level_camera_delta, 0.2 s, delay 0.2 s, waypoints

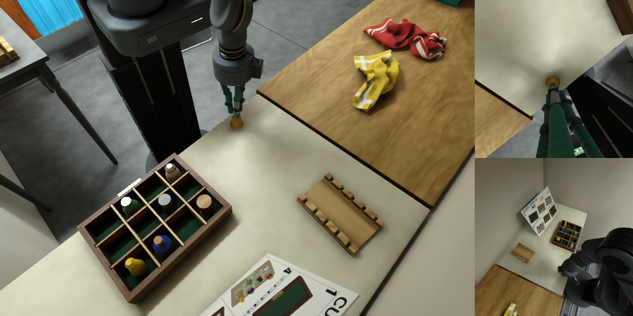R -23 606 551, 0 100 0, -71 0 -71, 16. Base. Camera 672, -3 84 54, 100 3 0

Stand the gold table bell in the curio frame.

R468458451500501501485 B500500500
